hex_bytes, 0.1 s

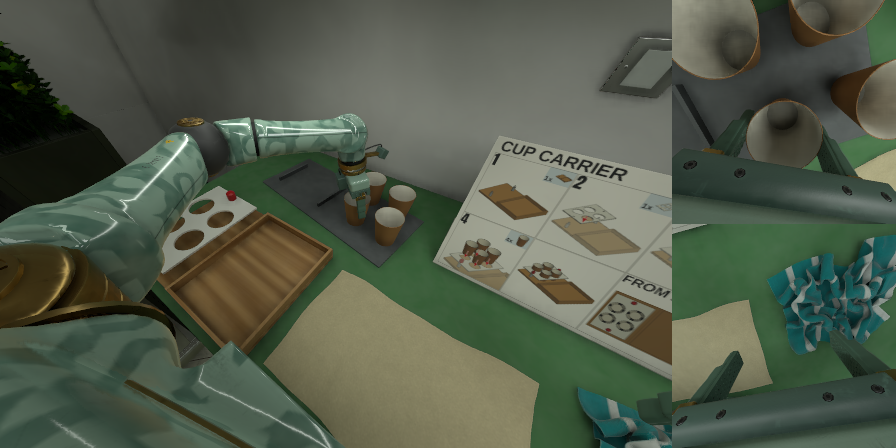R 391 312 -11, 0 100 0, 83 0 -56, 110. L 60 420 485, 15 99 3, 23 0 -97, 73. Base. Head 34 46. Camera 489, 0 72 70, 100 0 0

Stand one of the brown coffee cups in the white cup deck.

8008008008008008000007FB8037FE8008008005C4800800800800800
